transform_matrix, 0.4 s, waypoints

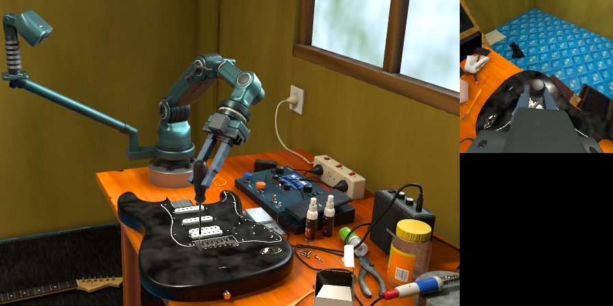R 457 -96 908, 37 -59 -72, -85 -53 0, 23. Camera 1474 -485 1359, -86 38 -34, 40 92 3
matrix: 0.378 -0.850 0.367 0.457 -0.608 -0.527 -0.594 -0.096 0.698 0.001 -0.716 0.908; gripper: 0.023

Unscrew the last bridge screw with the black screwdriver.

matrix: 0.365 -0.860 0.356 0.456 -0.615 -0.510 -0.601 -0.096 0.698 0.000 -0.716 0.904; gripper: 0.000
